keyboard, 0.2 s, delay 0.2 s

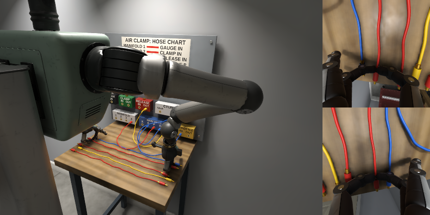R 63 595 707, 7 98 18, 38 -20 90, 0, tips 0 -11 127, 23 86 142, 0 6 130, -23 91 139. L -396 593 915, 9 98 17, -50 19 -85, 0, tips 0 10 127, 23 -86 141, 0 -7 129, -23 -89 140. Base. Camera 604, 1 37 93, 100 -3 0

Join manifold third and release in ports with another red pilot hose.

R> a10 r25 s20 k1 q7 l1 thumb 0 1 0 ring 0 -5 3 L> a6 r29 s23 i1 e9 j1 index 0 1 0 ring 0 2 1
